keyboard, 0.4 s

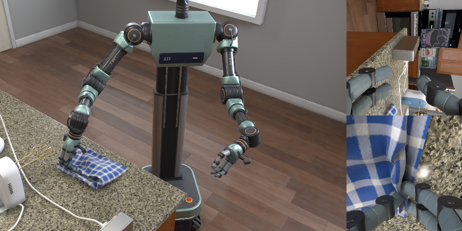R -422 1105 1204, -32 94 -12, -38 -24 -89, 0, tips 0 -9 146, 12 4 148, -12 4 147. L 224 984 1068, -71 24 -66, -20 -97 -14, 28, tips 0 23 145, 12 -22 146, -12 -22 146. Camera 2061, 3 56 83, 100 -6 0

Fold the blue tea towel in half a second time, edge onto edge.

R> d2 r8 w2 k1 e1 j1
